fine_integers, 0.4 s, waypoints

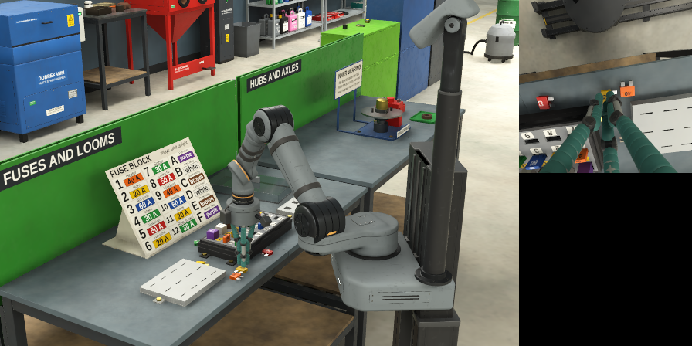R 394 -259 853, 0 0 -100, 0 100 0, 9. Base. Camera 426 1730 1875, -4 -94 -35, -100 4 0
39385,-25864,85349,-24,31379,-37,949,0,0,0

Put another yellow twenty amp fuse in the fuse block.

38731,-26283,86690,-5909,30785,88,4541,1,2,0
